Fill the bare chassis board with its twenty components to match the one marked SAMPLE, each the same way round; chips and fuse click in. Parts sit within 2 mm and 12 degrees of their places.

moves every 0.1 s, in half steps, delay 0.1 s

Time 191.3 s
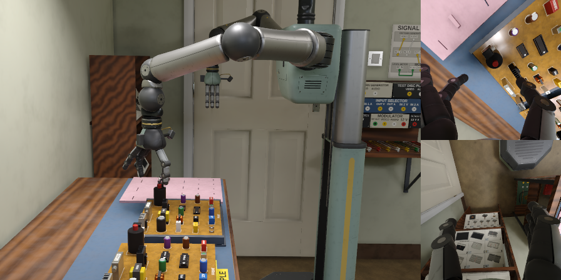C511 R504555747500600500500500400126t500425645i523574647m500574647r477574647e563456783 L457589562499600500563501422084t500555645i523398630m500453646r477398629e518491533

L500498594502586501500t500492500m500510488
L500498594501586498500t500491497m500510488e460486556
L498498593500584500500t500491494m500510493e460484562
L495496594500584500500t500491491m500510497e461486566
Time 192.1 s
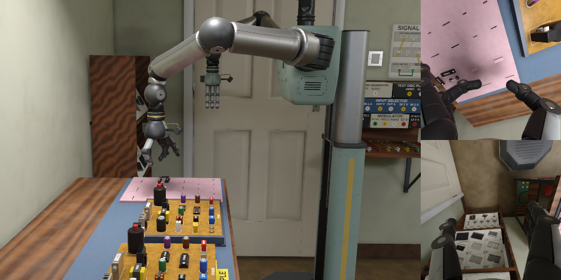C511 R504556747500600500500500400126t500425645i523574647m500574647r477574647e563457783 L455589604500600500441500420035t500533631i523398629m500480631r477398629e503485560

L497506595500584500500t500494499m500504500
L497522595502584501500t500494500m500503500
L498538587502576501500t500493500
L498554570502562501500t500491500
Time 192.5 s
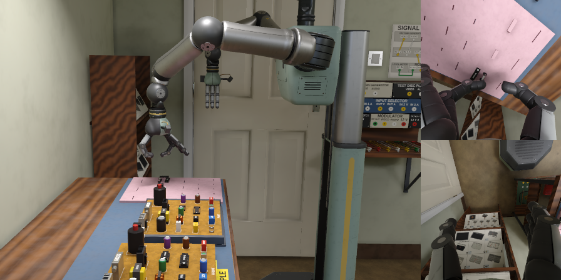C511 R504556747500600500501500400126t500425645i523574647m500574647r477574647e563457783 L454593625500600500404500471023t500525629i523398629m500485630r477398629e498486579

L498564551501544503500t500495500
L499564525501524503500t500496500
L501558509t500496500e499552521
L503540499500502500500t500500499m500502499e498544512
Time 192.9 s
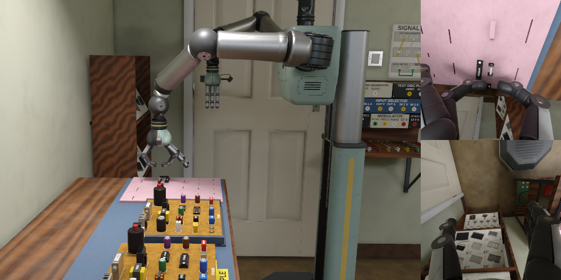C511 R504556747500600500501500400126t500425645i523574647m500574647r477574647e563456783 L453607635500600500400500499016t500519629i523398629m500486630r477398629e497495588

L503522497t500497498i500503502m500507497r500502502
Lt500498500i500499500m500500501r500499500
Lt500498500i500499500m500502500r500500501
Lt500499501i500498499m500497502r500499499
